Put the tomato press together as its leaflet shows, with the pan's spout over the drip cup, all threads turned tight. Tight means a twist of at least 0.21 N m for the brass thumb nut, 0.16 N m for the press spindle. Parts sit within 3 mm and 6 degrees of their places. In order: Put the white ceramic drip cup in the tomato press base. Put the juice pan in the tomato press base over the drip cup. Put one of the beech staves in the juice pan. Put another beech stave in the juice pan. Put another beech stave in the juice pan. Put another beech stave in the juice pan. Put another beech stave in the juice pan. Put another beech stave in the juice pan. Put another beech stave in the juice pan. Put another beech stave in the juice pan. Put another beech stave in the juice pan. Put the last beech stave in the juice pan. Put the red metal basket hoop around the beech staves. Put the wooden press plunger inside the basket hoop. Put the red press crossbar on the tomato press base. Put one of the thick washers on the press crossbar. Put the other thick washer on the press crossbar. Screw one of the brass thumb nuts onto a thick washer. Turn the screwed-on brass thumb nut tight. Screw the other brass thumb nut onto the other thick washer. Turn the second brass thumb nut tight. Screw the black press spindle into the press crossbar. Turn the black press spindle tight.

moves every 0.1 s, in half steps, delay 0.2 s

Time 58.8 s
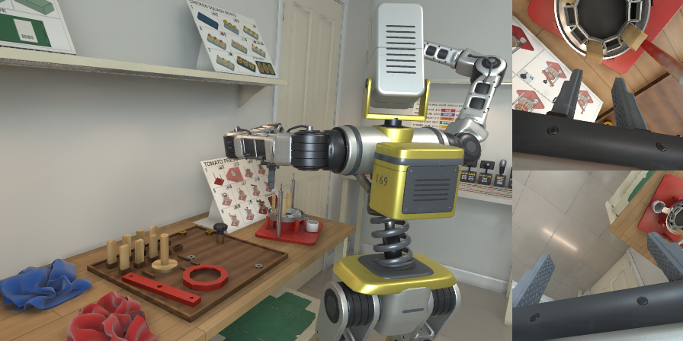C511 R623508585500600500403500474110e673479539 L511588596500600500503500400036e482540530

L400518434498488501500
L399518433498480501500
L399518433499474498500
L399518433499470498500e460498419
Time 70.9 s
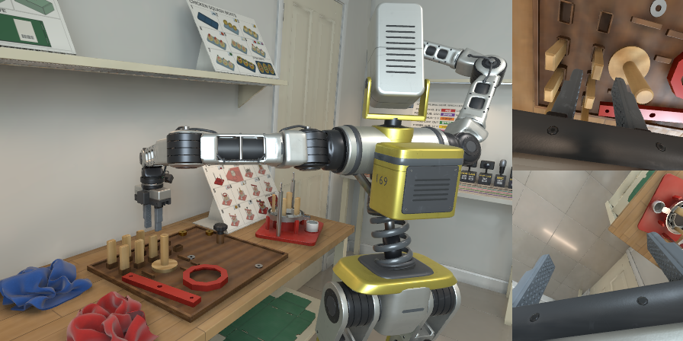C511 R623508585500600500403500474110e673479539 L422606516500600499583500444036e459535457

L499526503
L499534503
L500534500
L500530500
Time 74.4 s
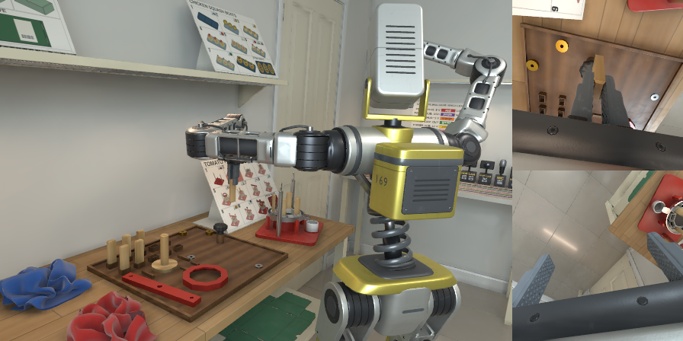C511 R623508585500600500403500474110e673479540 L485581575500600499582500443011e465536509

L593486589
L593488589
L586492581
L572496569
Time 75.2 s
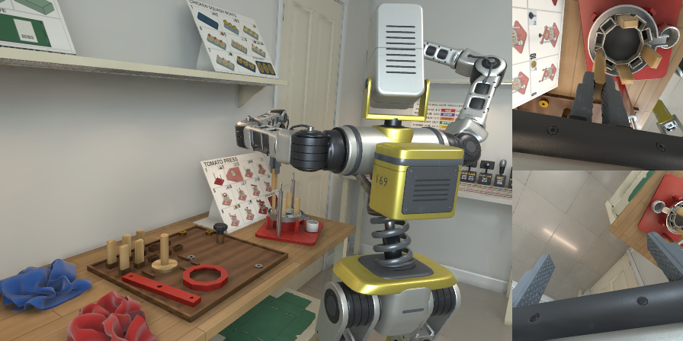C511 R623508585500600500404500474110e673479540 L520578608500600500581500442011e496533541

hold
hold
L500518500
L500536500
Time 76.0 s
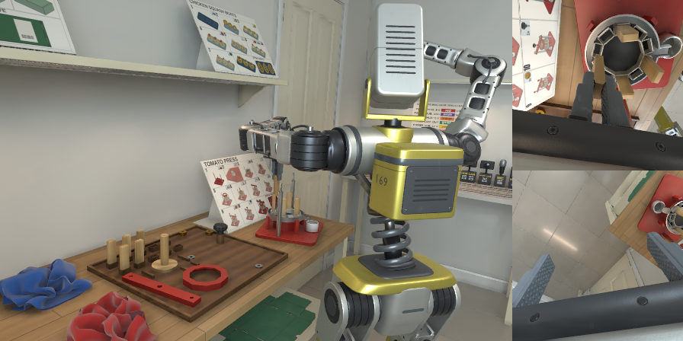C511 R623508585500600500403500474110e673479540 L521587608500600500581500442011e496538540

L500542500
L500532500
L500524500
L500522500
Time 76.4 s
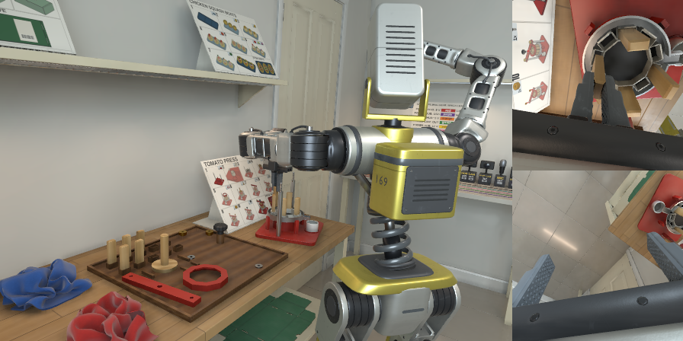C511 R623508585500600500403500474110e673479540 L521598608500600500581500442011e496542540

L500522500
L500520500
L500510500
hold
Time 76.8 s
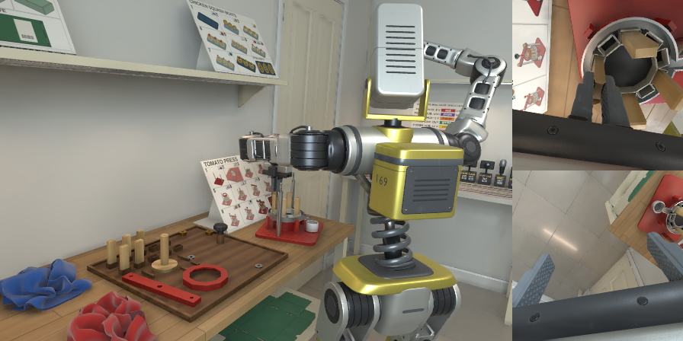C511 R623508585500600500403500474110e673479540 L521602608500600500581500442011e496544540

hold
L500502500500500500510
L500502500500500500509
hold
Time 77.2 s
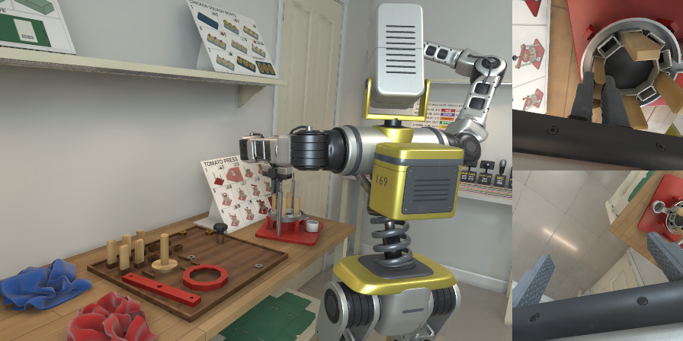C511 R623508585500600500403500474110e673479540 L521603608500600500581500442021e497545540

hold
L500496500
L500478500
L499454498
L492432495
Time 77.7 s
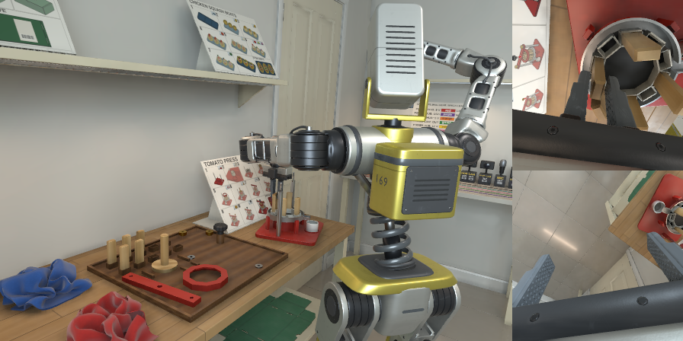C511 R623508585500600500403500474110e673479540 L521602608500600500581500442020e496544540

L484422489500500500516
L467428476
L447444459
L424468440
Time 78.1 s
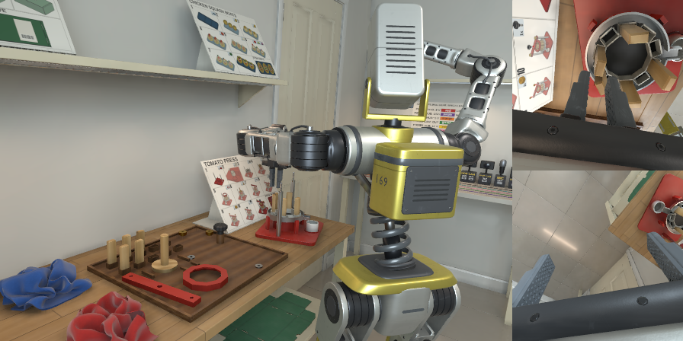C511 R623508585500600500403500474110e673479540 L518587606500600501581500442036e491537538

L406490428
L397508422
L399520421
L399526421
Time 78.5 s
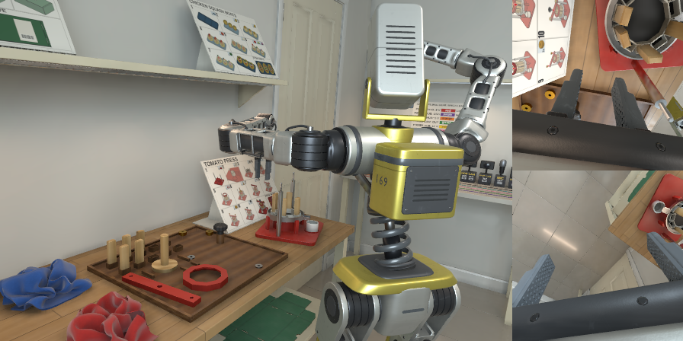C511 R623508585500600500404500474110e673479540 L500581593500600501581501442036e474536522

L399526421497498499500
L399526421
L397524422
L397524422
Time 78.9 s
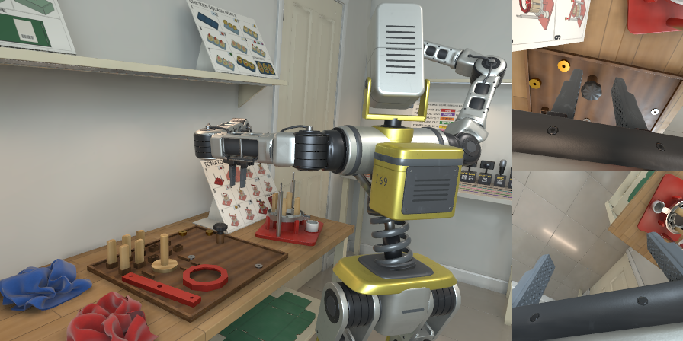C511 R623508585500600500403500474110e673479540 L475588573500600500582500443036e462538502

L400524423
L400524423
L397526422500498500500
L397526422
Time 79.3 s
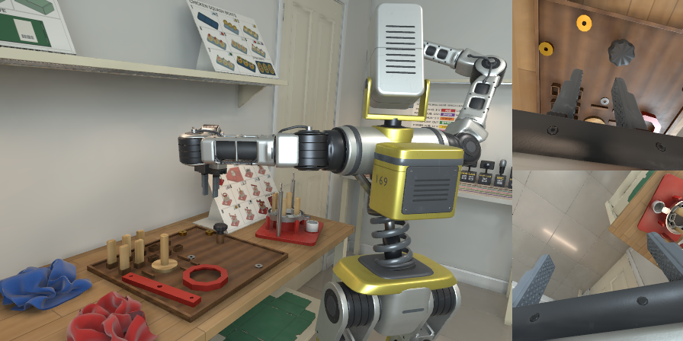C511 R623508585500600500403500474110e673479540 L455592558500600500582500443036e458539485

L399524421
L397524422
L400524423
L408526429
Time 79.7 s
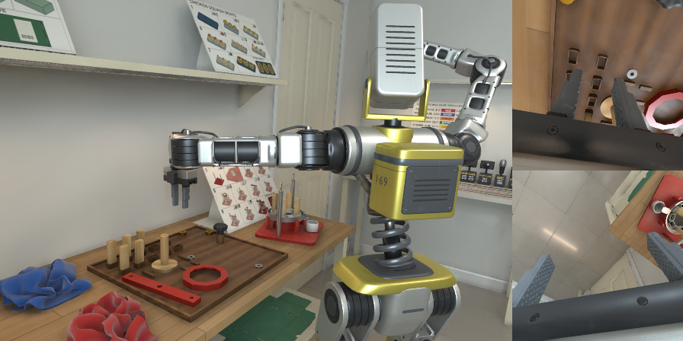C511 R623508585500600500403500474110e673479540 L429599539501600500582499443036e457539473

L422526440
L446526460
L469524476499498503500
L488514491
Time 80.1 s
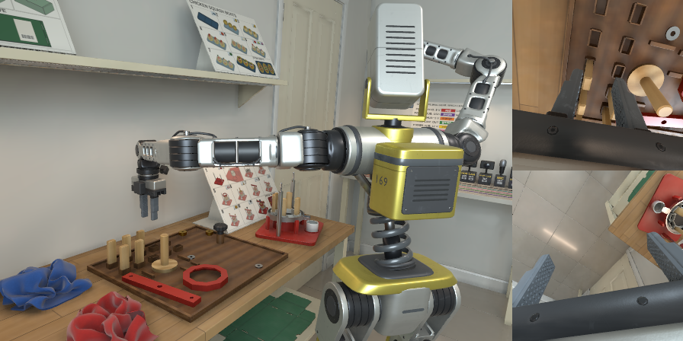C511 R623508585500600500404500474110e673479540 L413604527501600500582499443036e457539472

L496504498
hold
hold
L500514500500500500488
L500526500e498500508
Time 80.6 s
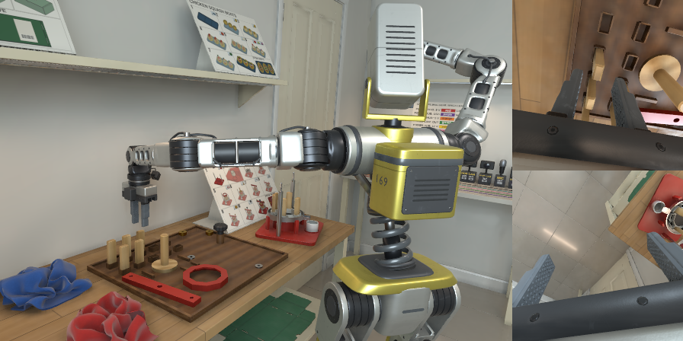C511 R623508585500600500403500474110e673479540 L410606525500600500583500444036e457540472

L500534500
L500534500
L502530499
L500522500
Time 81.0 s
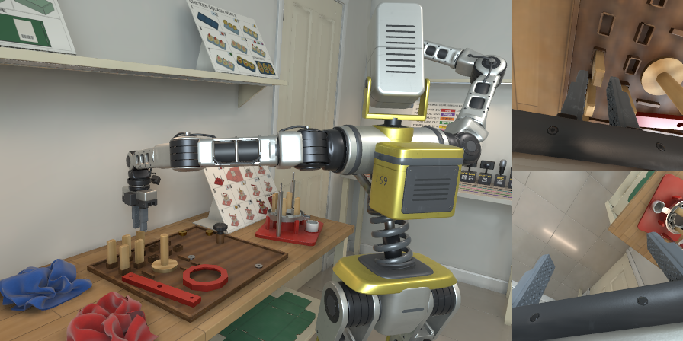C511 R623508585500600500404500474110e673479540 L410612525500600500583500444024e457541473

L500512500
L500506500
hold
hold
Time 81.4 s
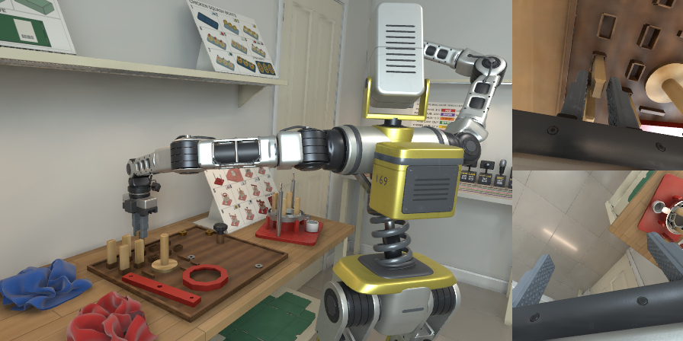C511 R623508585500600500403500474110e673479540 L410616525500600500583500444024e457542474

L501500502500500500476
hold
L500498500
hold
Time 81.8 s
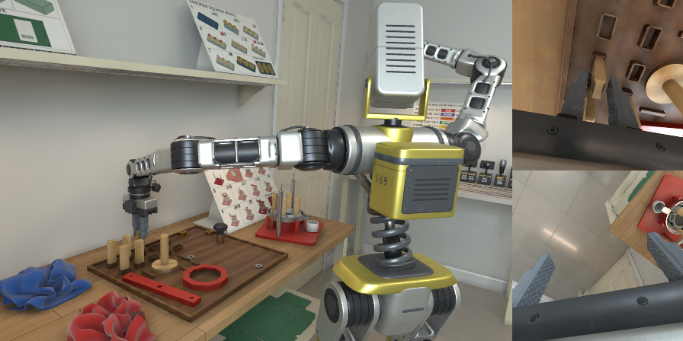C511 R623508585500600500403500474110e673479540 L410616525500600500583500444011e457542474

hold
hold
L500480500
L500458500
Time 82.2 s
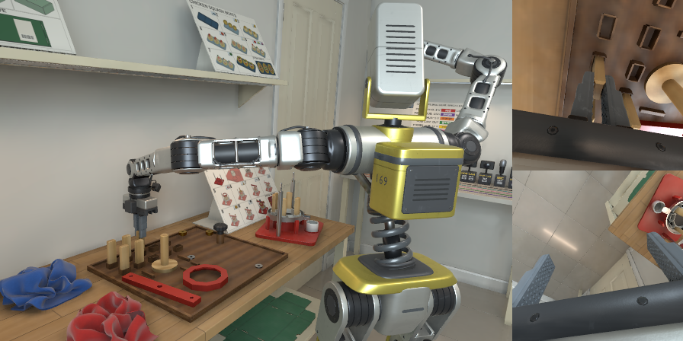C511 R623508585500600500403500474110e673479540 L410616525500600500583500444011e457542474

L504436502500502500500
L510424508
L524424516500504500500
L539430526500506500500
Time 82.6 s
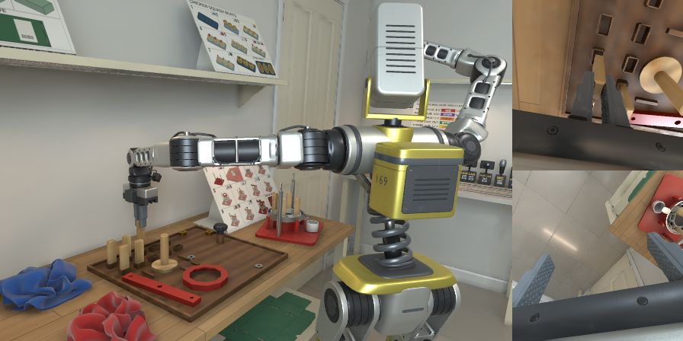C511 R623508585500600500403500474110e673479540 L411603526500600500582500443011e457538471

L558440538499510498500
L577450550499512498500
L592464559500514500500
L600474566500516500500
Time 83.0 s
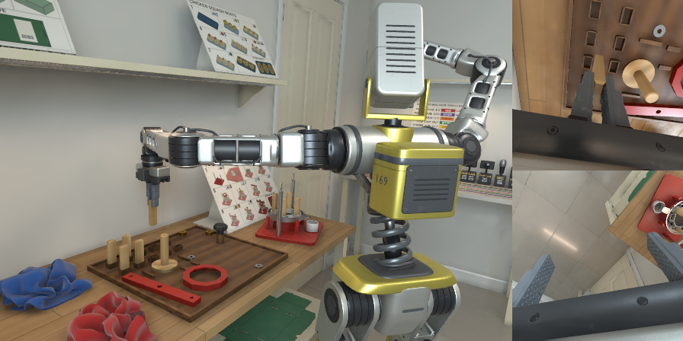C511 R623508585500600500403500474110e673479540 L423590534500600500578500438011e457536470

L602484569499516498500
L604488568501516497500e497498546
L604488568501516497500e500496551
L604488568500518500500e504498561
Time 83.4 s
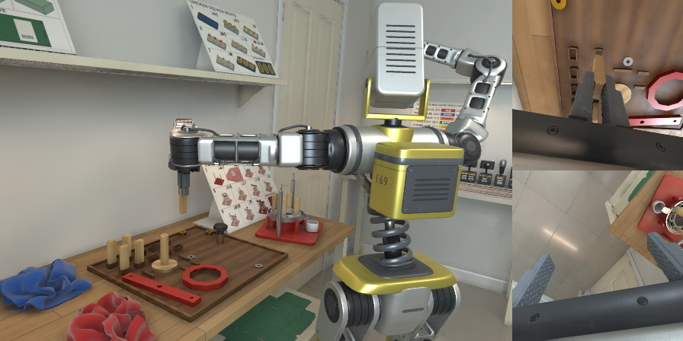C511 R623508585500600500404500474110e673478540 L449585550500600500569500428011e457536477

L604490568500518500500
L604490568500516500500
L606488567500516500500
L606488564502516499500
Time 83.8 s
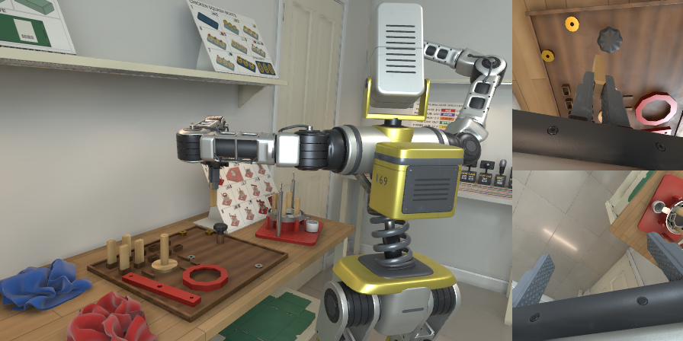C511 R623508585500600500403500474110e673479540 L469583563499600500560500420011e459536492

L609488561501516497500
L610488558499518498500
L612488554500518500500
L614488550502516499500e546488577
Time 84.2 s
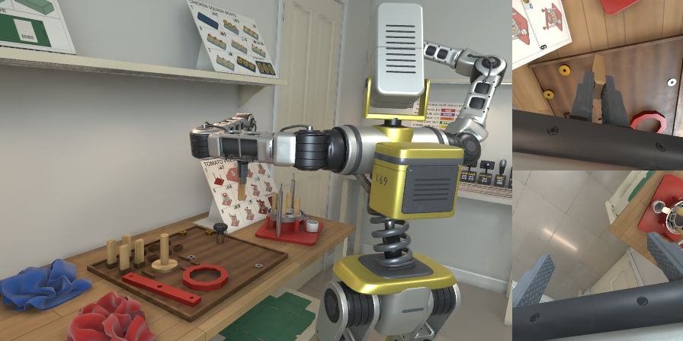C511 R623508585500600500403500474110e673479540 L497580578500600499548499412011e466536511

L616488542502516499500
L615490536500516500500
L606492529500514500500
L592498521502512499500
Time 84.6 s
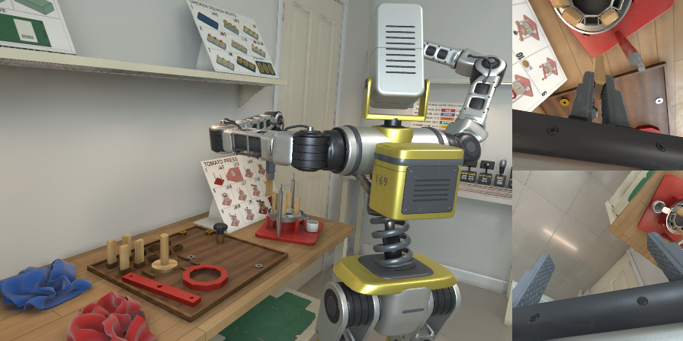C511 R623508585500600500403500474110e673479540 L522577586500600499537499407011e478534527

L564506513502508499500
L536514506500506500500
L515510502
L505504501
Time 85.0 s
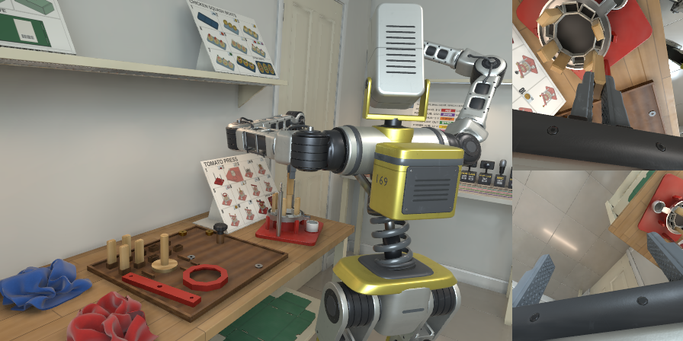C511 R623508585500600500404500474110e673479540 L534579588500600500532500405011e487534535

L500500500
hold
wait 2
L500518500
L499536503
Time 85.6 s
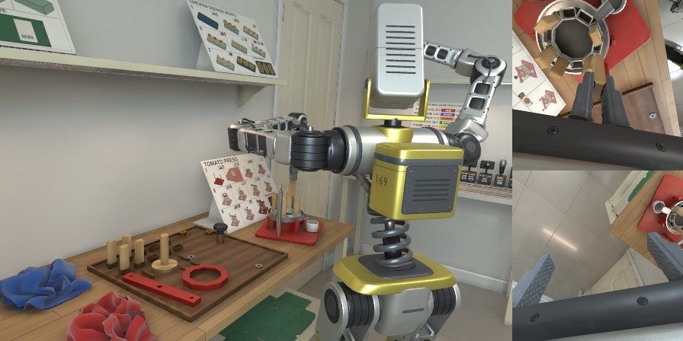C511 R623508585500600500404500474110e673479540 L535579589500600500531500405011e488535535

L499548503
L500552500502500499500
L500554500
L500552500
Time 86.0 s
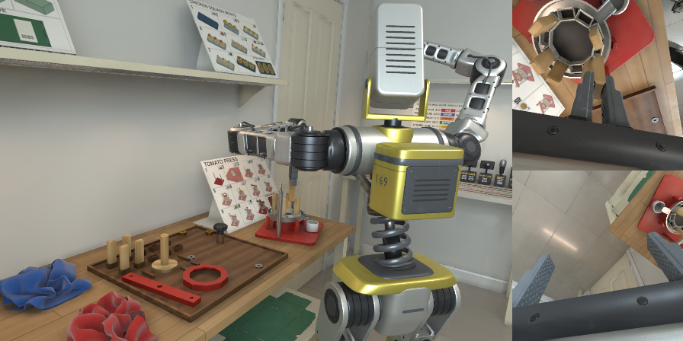C511 R623508585500600500403500474110e673479540 L535589589500600500531500405011e487539535

L500542500
L500532500
L500526500
L500522500
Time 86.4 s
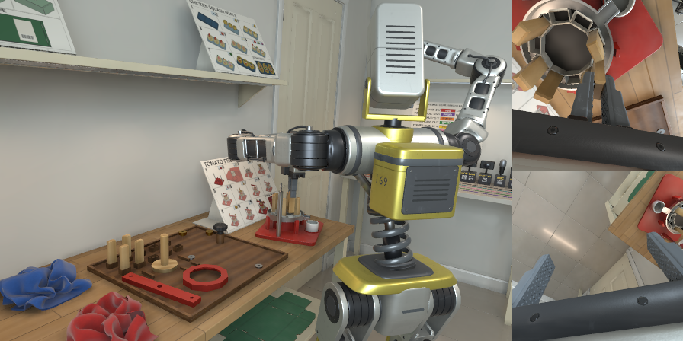C511 R623508585500600500403500474110e673479540 L535598589500600500531500405011e487544534

L500520500
L500520500
hold
hold
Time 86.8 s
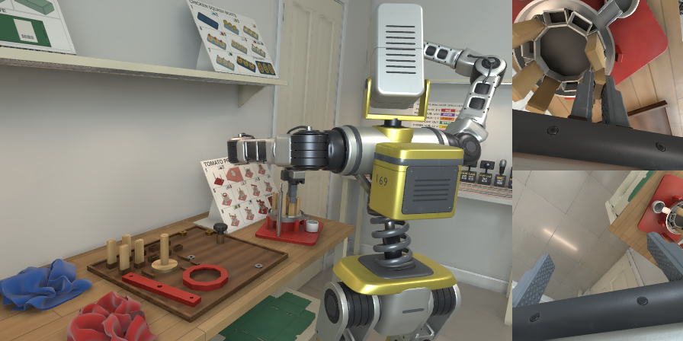C511 R623508585500600500403500474110e673479540 L535603589500600500531500405011e487546534

L500504500
hold
L500500500
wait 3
L500500500500500500510
L500500500500500500509
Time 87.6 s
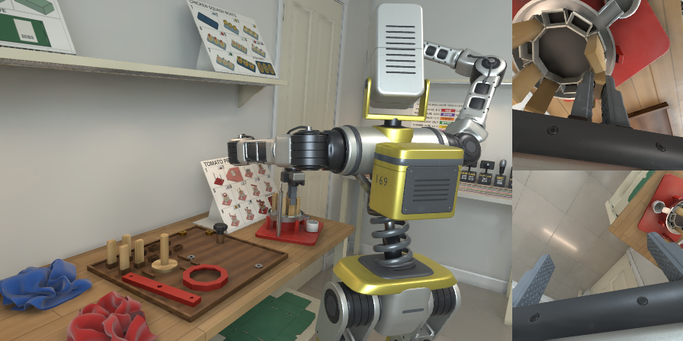C511 R623508585500600500403500474110e673479540 L535603589500600500531500405011e488546534

hold
hold
hold
L500484500
L500466500
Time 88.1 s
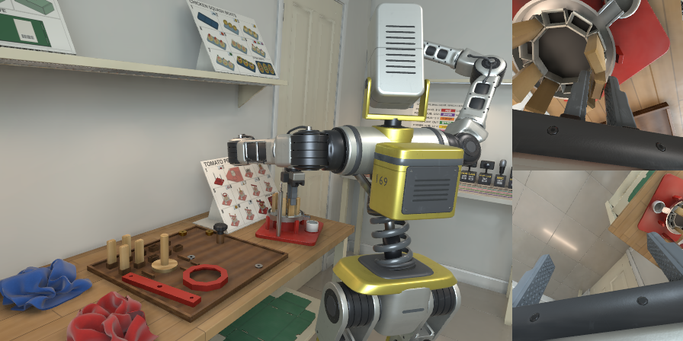C511 R623508585500600500403500474110e673479540 L535603589500600500531500405020e488546534

L500442500
L499424498
L490416492500498500500
L480418486500496500516
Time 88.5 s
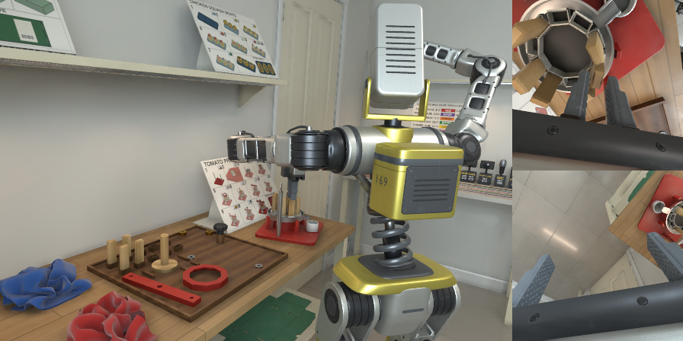C511 R623508585500600500403500474110e673479540 L535591589500600500531500405020e487541535

L464428475498494501500
L448442464498492501500
L428464450499488498500
L410486435499486498500
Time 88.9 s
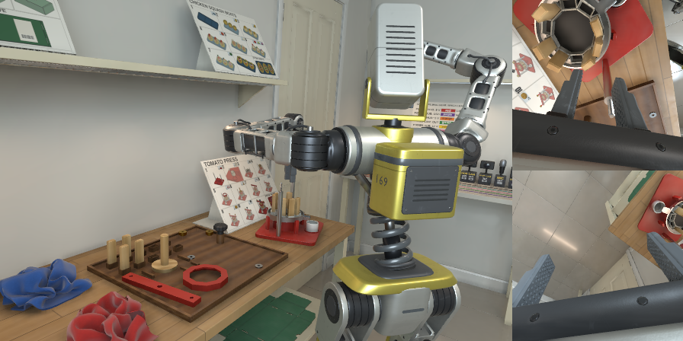C511 R623508585500600500403500474110e673479540 L529577585500600500535500406036e481534530

L401508429500484500500
L401524429498484501500
L401530429498484501500
L399530430498484501500
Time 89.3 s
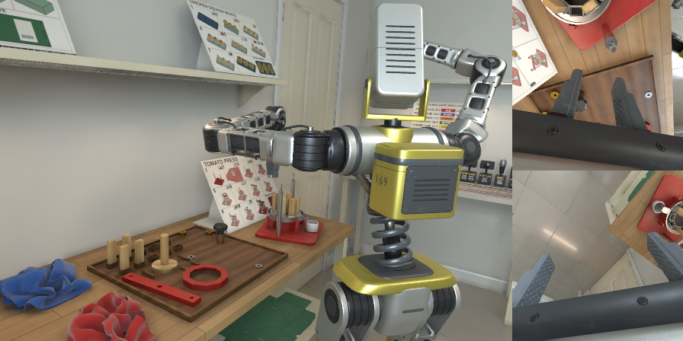C511 R623508585500600500404500474110e673479540 L506576569500600500546500411036e466535510

L399530430500484500500
L402532431500484500500
L401532429498486501500
L401530429498486501500
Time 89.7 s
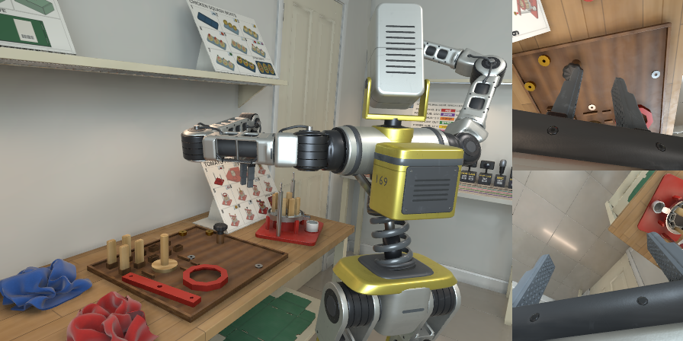C511 R623508585500600500403500474110e673479540 L486581555500600501556500417036e458537487

L402530431500484500500
L402530431500484500500
L399530430500484500500
L399530430500484500500
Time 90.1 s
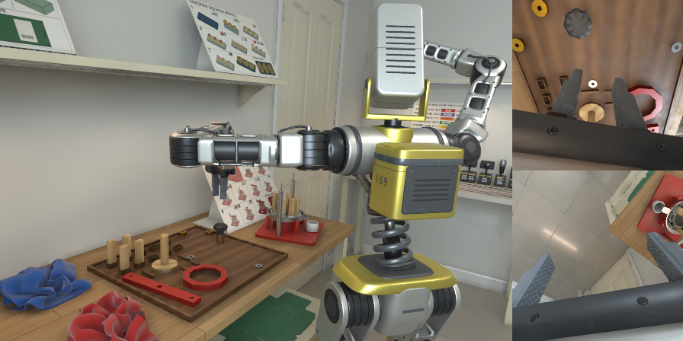C511 R623508585500600500403500474110e673479540 L464588540500600500565500424036e457536466

L401530429498484501500
L401530429498484501500
L401530429500484500500
L402530431500484500500
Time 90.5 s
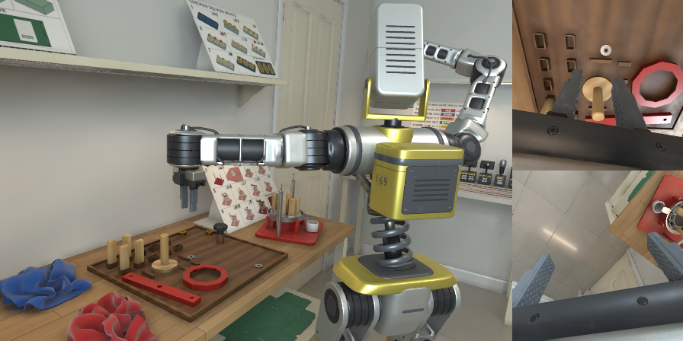C511 R623508585500600500403500474110e673479540 L442595525500600500574500432036e460533454

L411530437500486500500e503504489
L422530444499488503500
L446528460499492503500
L469526476498494501500
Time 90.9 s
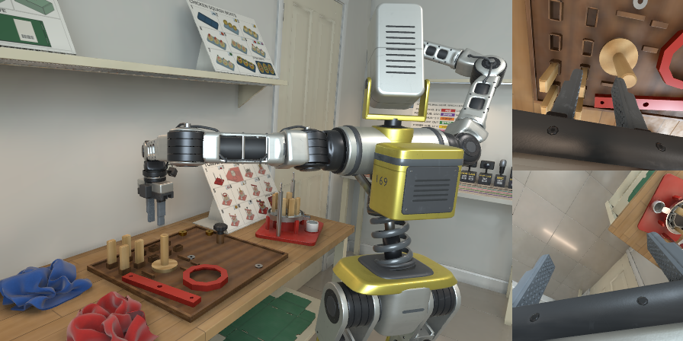C511 R623508585500600500403500474110e672479540 L419603509501600500581500442036e461534452

L486516492
hold
hold
L502514499501500502488
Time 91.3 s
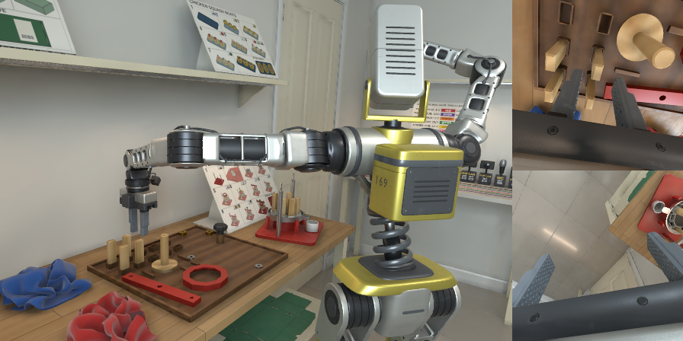C511 R623508585500600500404500474110e672479540 L415606506500600500583499444036e460534453

L502528499
L500534500
L499532503
L501528502
